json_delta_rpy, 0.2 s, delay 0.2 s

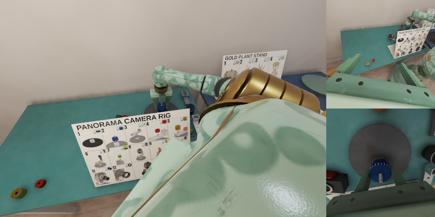R 370 -439 75, -8 9 -99, -70 -72 0, 53. L 489 311 424, 23 -72 -65, -96 -29 -2, 110. Base. Head -54 50. Camera 89 -62 634, 37 -52 -77, -81 -58 0

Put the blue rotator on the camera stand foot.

{"right": {"position": {"x": 1.0, "y": 1.0, "z": -0.1}, "rotation": {"roll": -0.1, "pitch": 0.0, "yaw": -22.2}, "grip": 0.40}}
